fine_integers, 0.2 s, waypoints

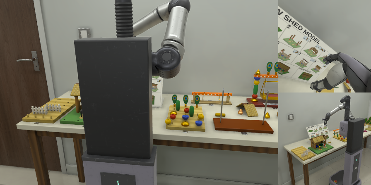R 437 24 1040, 0 1 -100, 90 -43 -1, 67, tips 13 0 104, 20 79 105, 5 79 105, -9 34 56. Base. Camera -809 -209 1296, 93 17 -32, 17 -98 -3
43711,2403,104024,-26505,-16731,13,6703,1268,-38,10413,1994,7935,10529,538,7914,10533,-854,3415,5564,0,0,0

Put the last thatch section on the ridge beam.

47547,-3401,103982,-27472,-15245,-35,6689,1274,-47,10412,1982,7857,10502,530,7952,10507,-856,3414,5574,2,12,1
